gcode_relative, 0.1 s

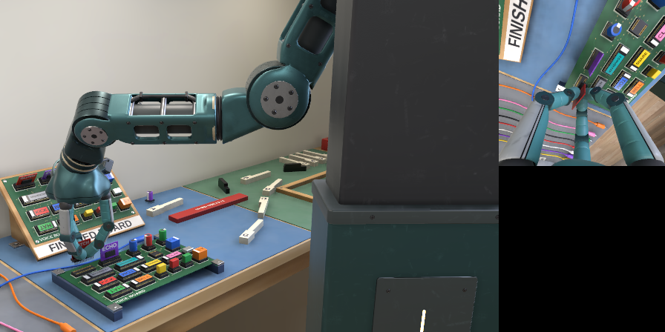R 143 455 62, 0 0 -100, -75 -67 0, 1, tips 0 -12 152, 7 4 151, -6 3 151. Base. Camera -741 242 469, 96 -6 -28, -6 -100 2

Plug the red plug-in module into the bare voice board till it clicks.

G91 G1 X0.3 Y-0.3 Z-1.8 A0.0 B0.0 C0.0 S0.0
M100 (thumb) 0.0 1.2 -0.4
